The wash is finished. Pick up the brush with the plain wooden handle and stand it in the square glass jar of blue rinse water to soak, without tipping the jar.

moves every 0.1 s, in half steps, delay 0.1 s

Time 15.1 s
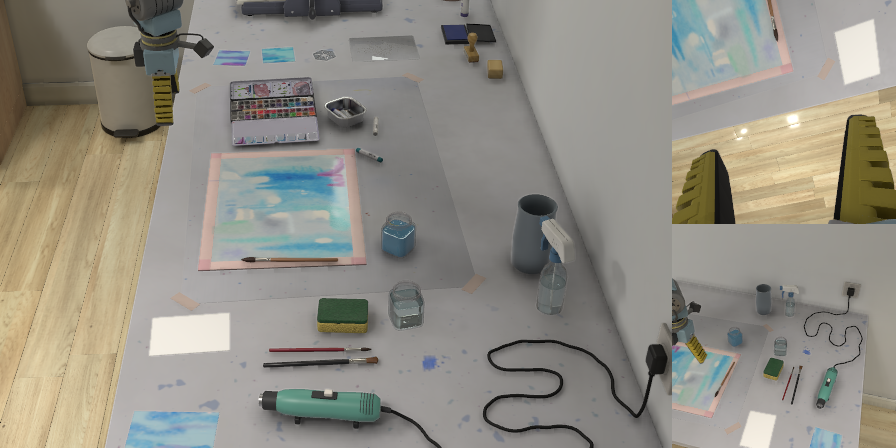C537 R420732648500600500505500400092e382676690

hold
B500498500
B500492500
B500484500
B500475500
B500467500
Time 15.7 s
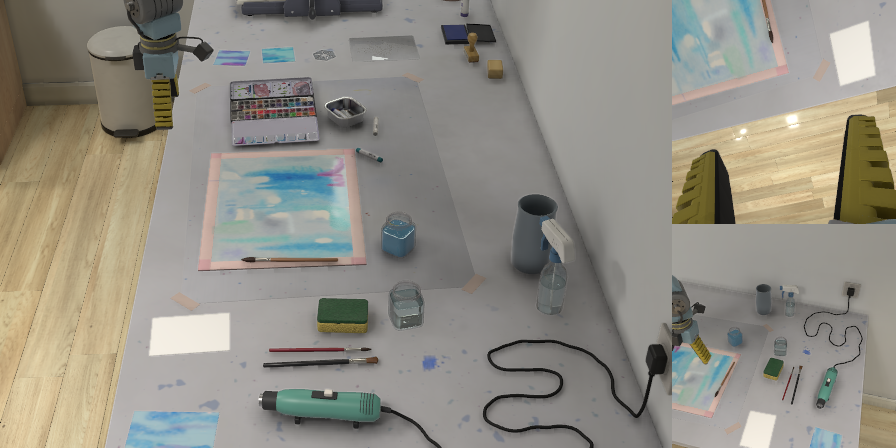C537 R420732643500600500505500400092e382676686

B499460499
B499454499
B500449500
B500444500
B500439499
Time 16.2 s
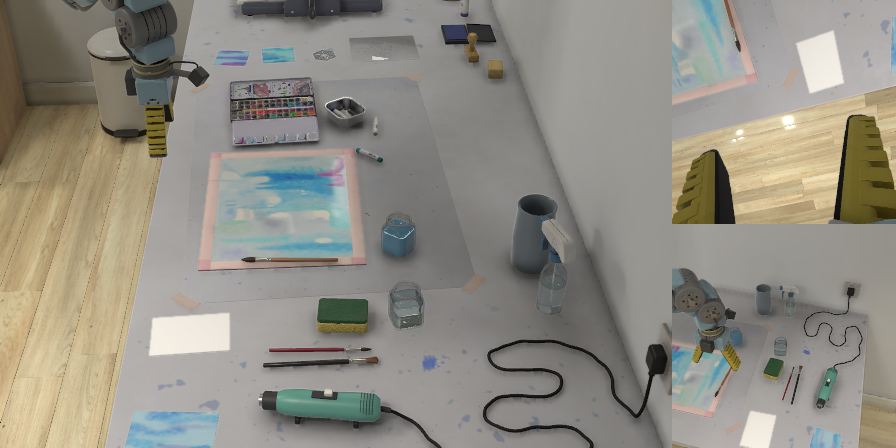C537 R421732619500600500505500400092e383676663

B500435499
B499433500
B499432500
B500431499
B500431499
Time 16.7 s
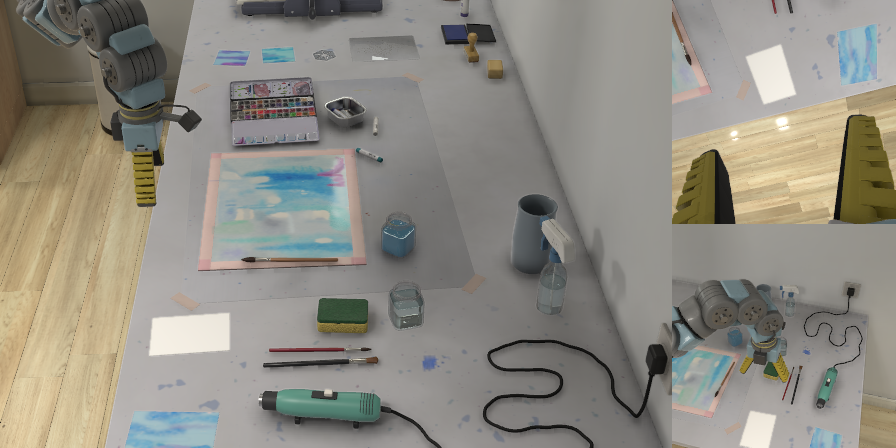C537 R422732581500600500505500400092e384676627

B500433499
B500435500
B499438500
B500442499
B500447499
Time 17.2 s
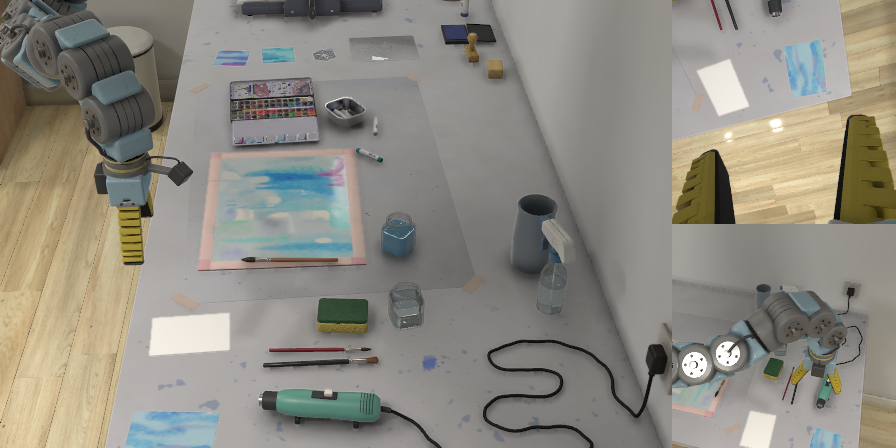C537 R423732545500600500504500400092e385676590

B500453500
B500459500
B500466500
B500473500
B500481500
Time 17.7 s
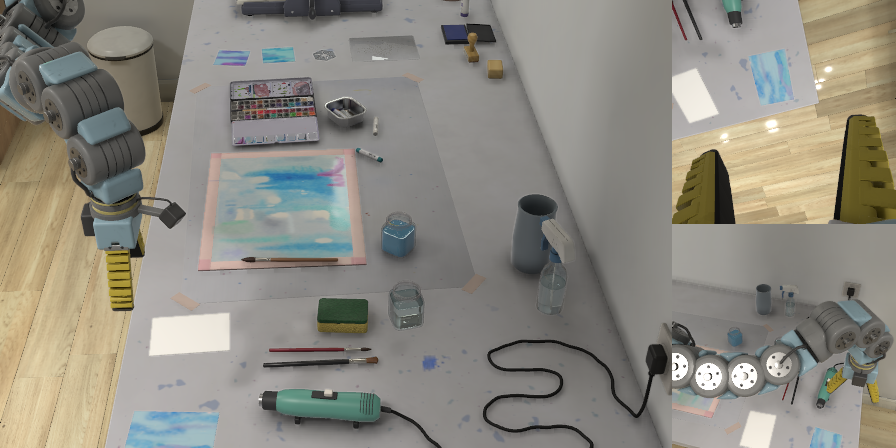C537 R424732521500600500504500400092e386676565

B500489500
hold
hold
hold
hold
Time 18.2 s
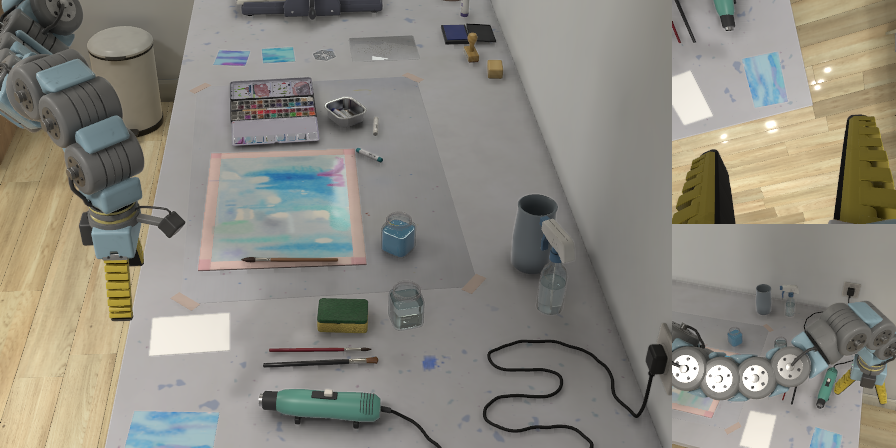C537 R424732518500600500504500400092e387676559

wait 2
R502500502
R509502504502502500500
R518506507504506497500
R527508511505508497500
R536508515509510496500
R545510519511512494500
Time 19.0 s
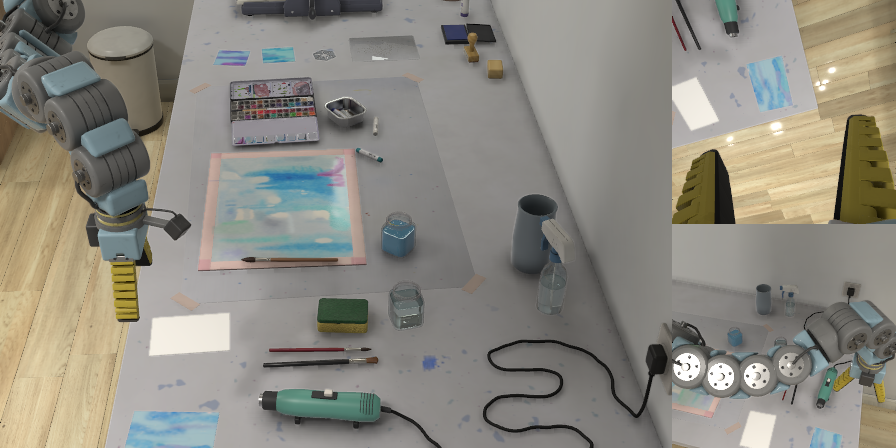C537 R427734519501600503500503400092e389676559

R550512524511514494500
R558516535513516495500
R568518543516518497500
R574520552518518498500
R580518561522518499500
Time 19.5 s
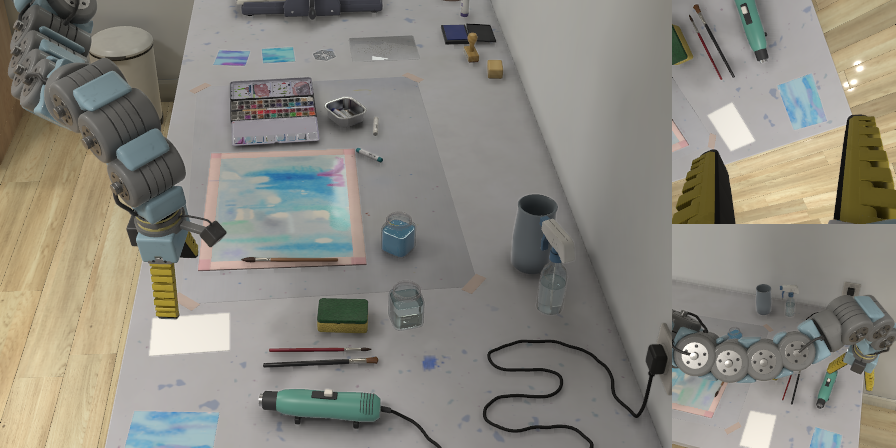C537 R443738527507599515487516402092e402677561

R587518576523516503500e577506517
R592518589524516505500
R592518601526516507500
R593512615527512511500
R588510627526510515500
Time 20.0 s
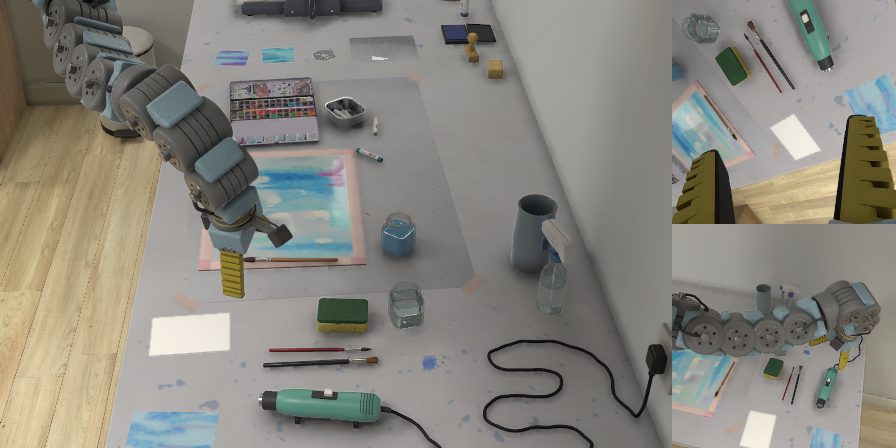C537 R467743550508593536470536412092e423678568

R581504634524508517500
R569502637521502522500
R557496635519498523500
R545490630515496523500
R529486623511492524500
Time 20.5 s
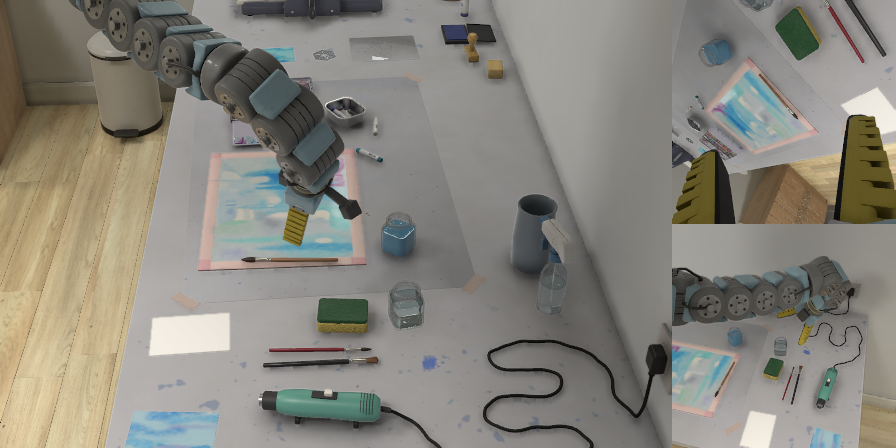C537 R487744587493583555458548423092e448673583

R519480612508488521500e564470560
R505478605506484521500e561462559
R498474600503482522500e556456564
R490470590499480523500e552452563
R483468583496478521500e548454564
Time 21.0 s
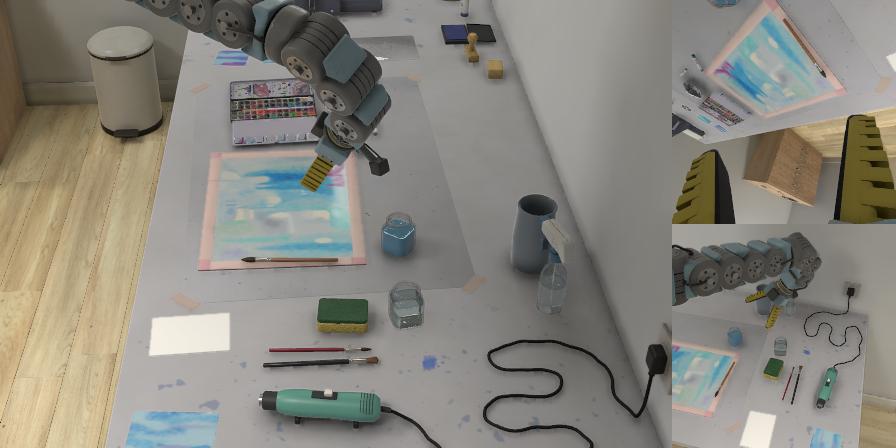C537 R491739618469575558457543421092e466664601

R478466572494478520500e540452563
R473464565492478520500e533456563
R471464555490478519500e528458564
R469464545489476517500e523460561
R468464535487478515500
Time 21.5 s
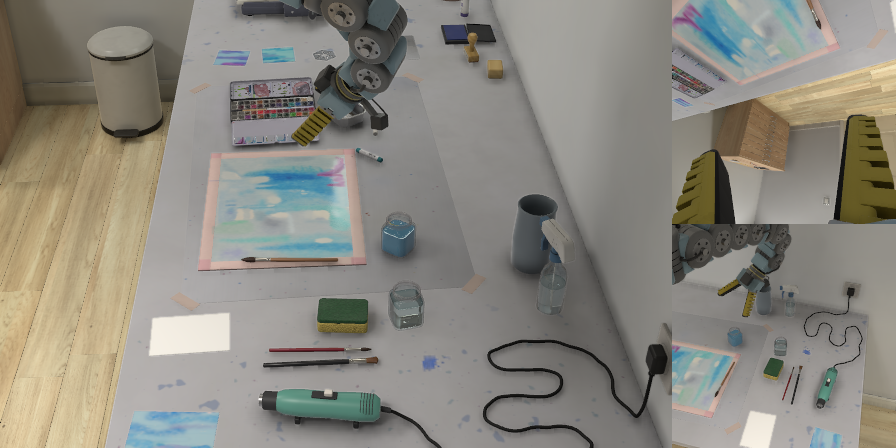C537 R484730639444570543468530410092e477649620

R467466527487478515500
R472466520486480513500
R472470514486482511500
R473472508486482511500
R478472504488484509500
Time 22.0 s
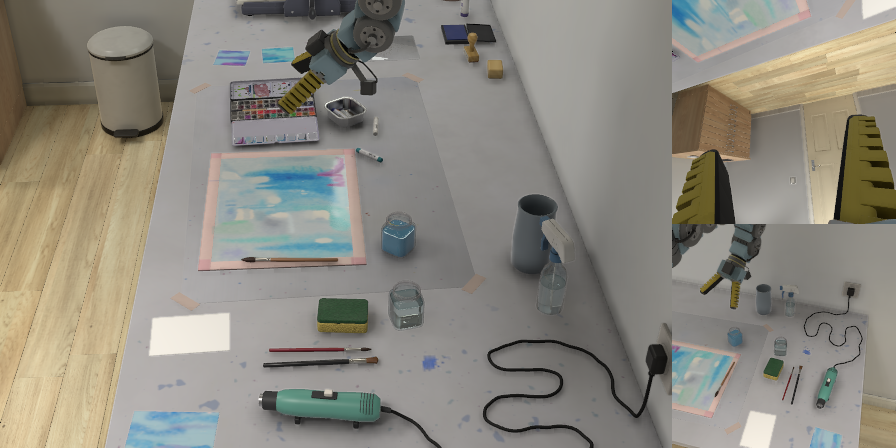C537 R475720646429567521484514402092e480638634

R480476502489486506500
R482480500489488506500
R485482499491490506500
R491484498493492504500
R496488499495494503500
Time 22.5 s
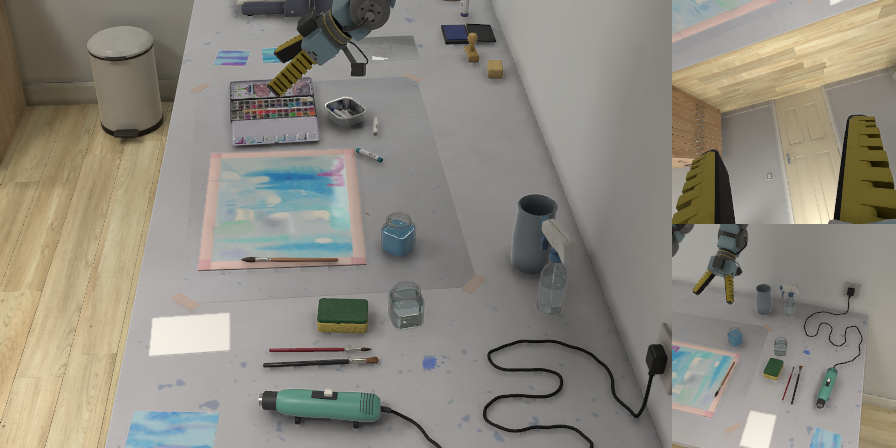C537 R470714647423564505496503400092e480631643

R496494501
hold
hold
hold
R500502500
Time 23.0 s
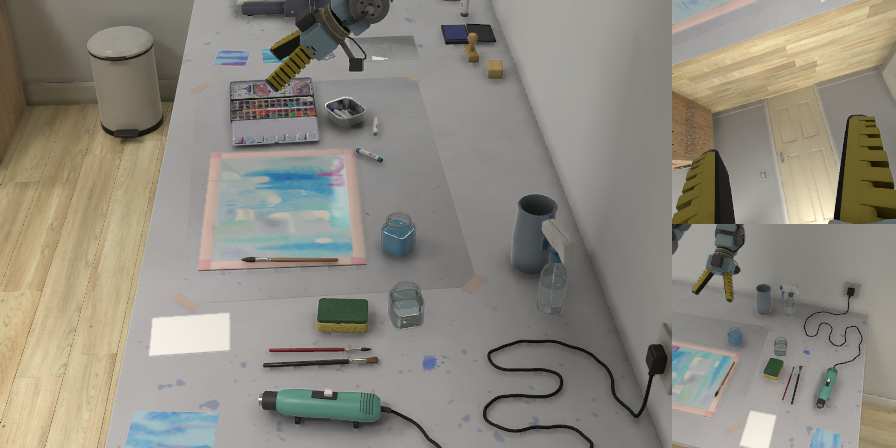C537 R469712647422563501499500400092e480630645

R500508500e500506502
R500516500e500514502
R500524500e500522502
R502528498e500530500
R500534500e500534500
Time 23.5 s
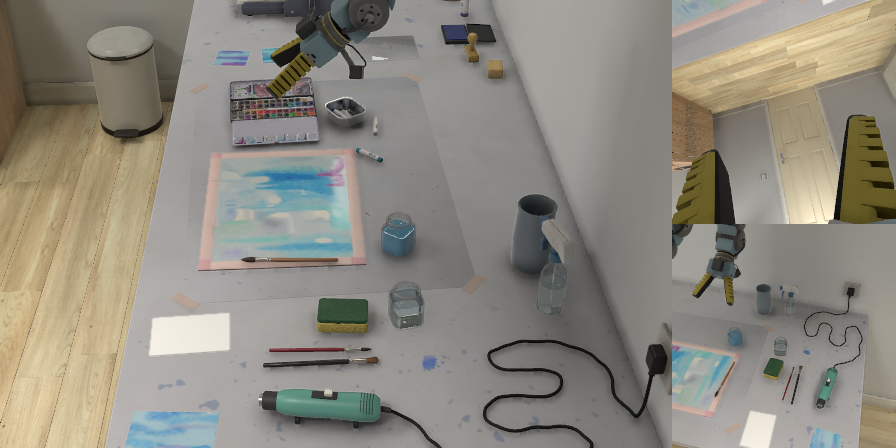C537 R469717646422563501499500400092e480634645

R500540500e500540500
R500548500e500546500
R500554500e500552500
R500548500e500548500
R500544500e500542500
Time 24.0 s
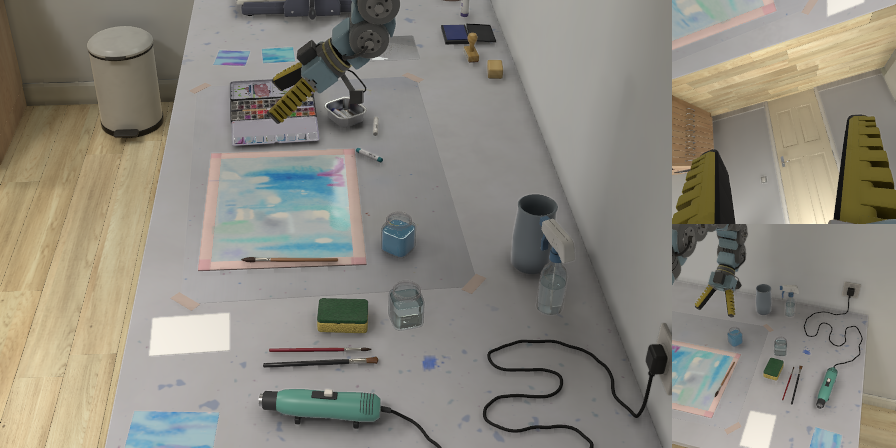C537 R469730646422563501499500400092e480646645

R502544500e500542500
R500546500e500546500
R500544500e500544500
R500542500e500540502
R500540500e500538500
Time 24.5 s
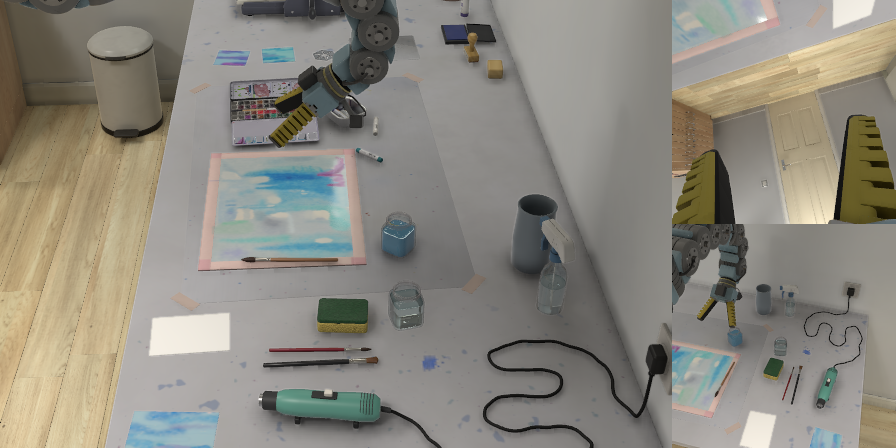C537 R469742646422563501499500400092e480659645

R500542500e500540500
R500544500e500544500
R500544502e500544500
R500542500e500542500
R500542500e500542500
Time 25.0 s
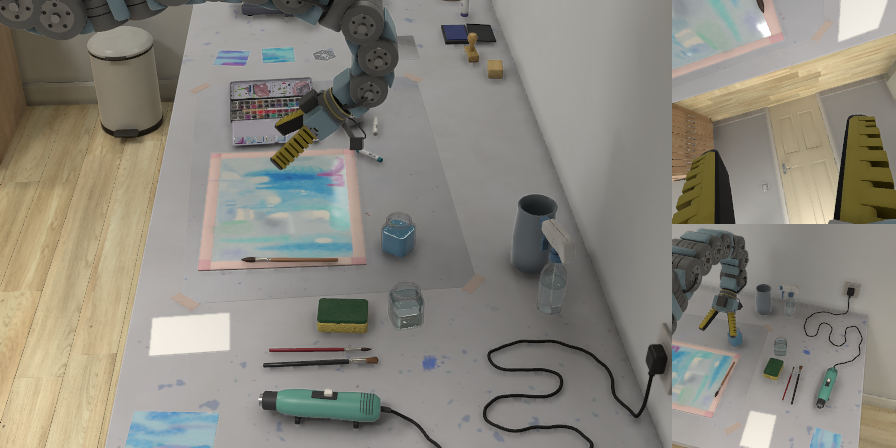C537 R469754647422563501499500400092e480671646

R500540500e500538500
R500542500e500542500
R502544500e500544500
R500546500e500546500
R500544500e500544500
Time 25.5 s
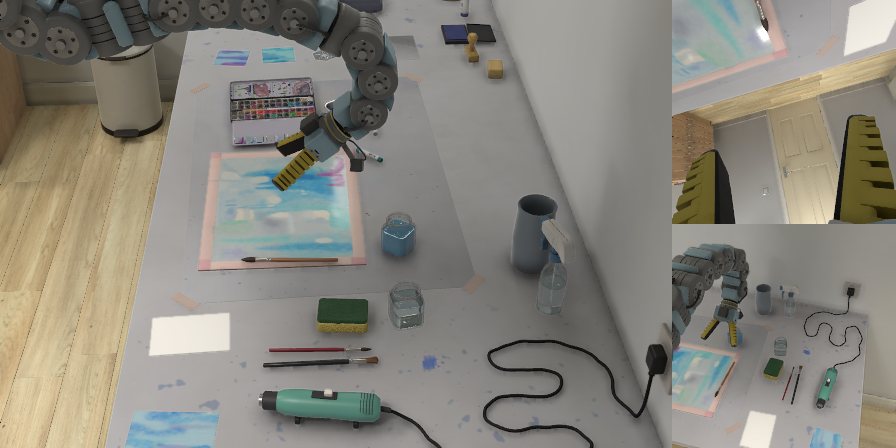C537 R469766646422563501499500400092e480683646

R500544500e500542500
R500542500e500540500
R500542500e500542500
R500544500e500544500
R500546500e500544500
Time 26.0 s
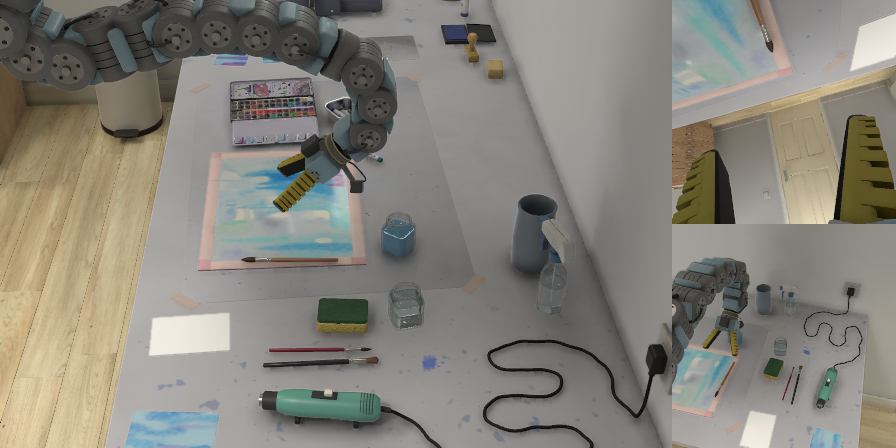C537 R469778646422563501499500400092e480695646

R500544500e500544500
R500544500e500544500
R500544500e500544500
R500542500e500542500
R500542500e500540500
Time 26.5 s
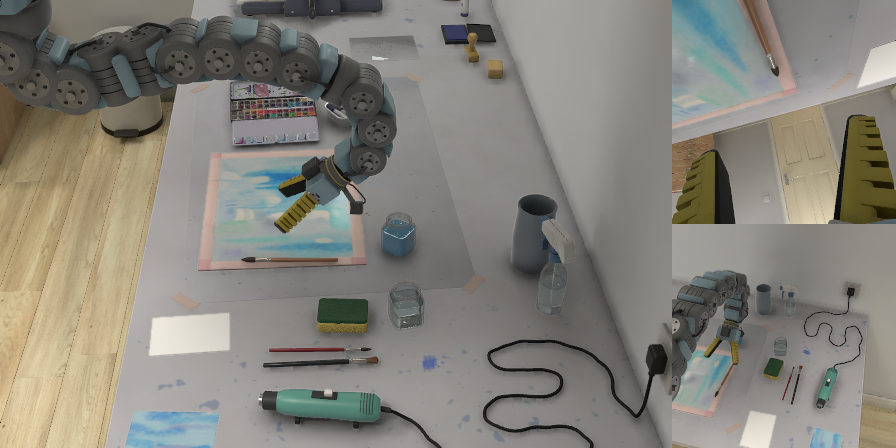C537 R469791647422563501499500400092e480708646

R500540500e500538500
R500536500e500536500
R500530500e498530500
R500524500e500524500
R500518500e500518500
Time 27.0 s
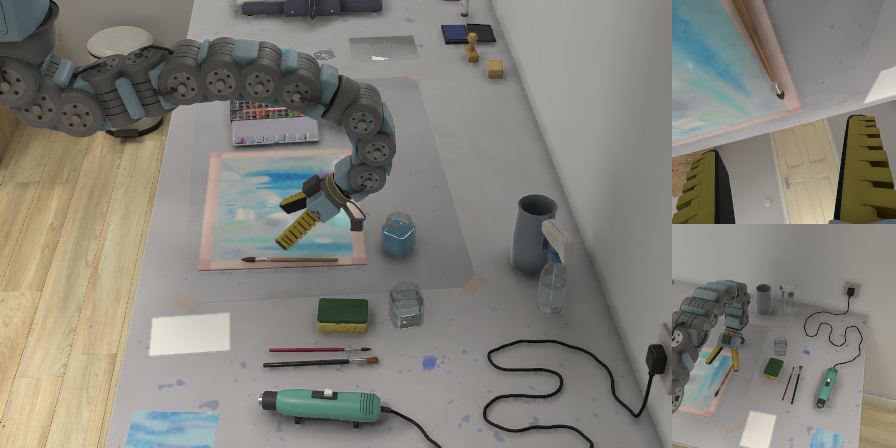C537 R469801646422563501499500400092e480718646

Re500512500
R500504500
hold
hold
hold
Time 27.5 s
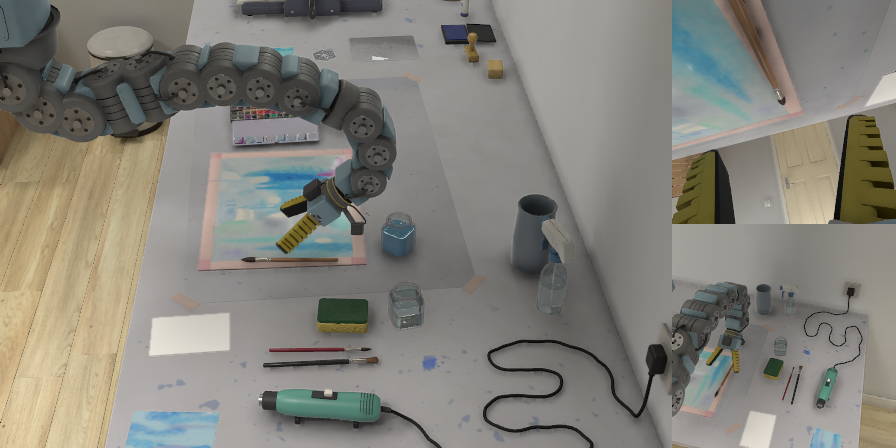C537 R469802646422563501499500400092e480720646

hold
R502518500500500500460
R502536500500498500460
R502552502498498500460
R504562501498498500460
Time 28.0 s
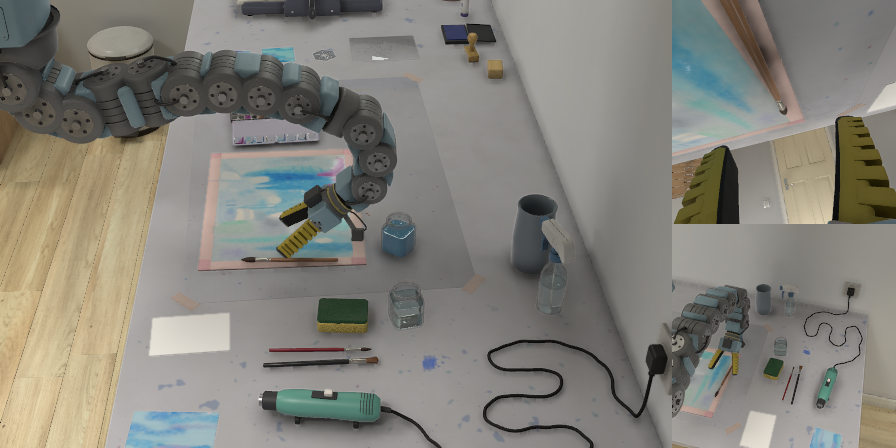C537 R470807646422563500500500400073e481724646

R500556500500500500460
R498538498500500500472
R500524500
R500516502
R500512500
